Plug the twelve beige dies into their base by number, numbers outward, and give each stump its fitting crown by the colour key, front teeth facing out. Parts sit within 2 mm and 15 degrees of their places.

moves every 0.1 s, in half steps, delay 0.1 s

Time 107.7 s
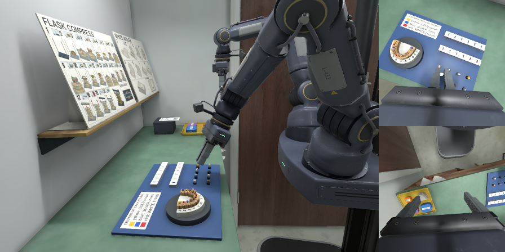C516 R538534502500600500478500403110e614461510 L504576402451587493487500599009e552480349

L457488410500540502500
L459496418500538500500
L464504432500532500500e530512462
L475512449500524502500
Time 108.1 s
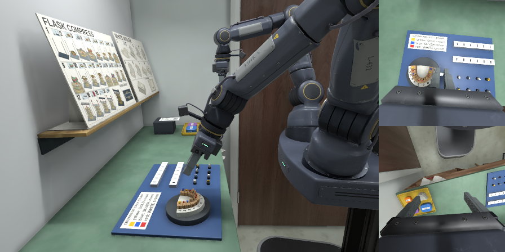C516 R538534502500600500478500403110e614460510 L494575384451587507514500599009e568475339

L486518469500516502500
L495522488
L500522496
L502514502
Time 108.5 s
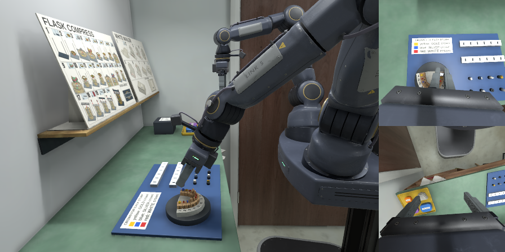C516 R538534502500600500478500403110e614461510 L491579378451586512524500597009e569479334

hold
hold
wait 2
L502500500
L500504500
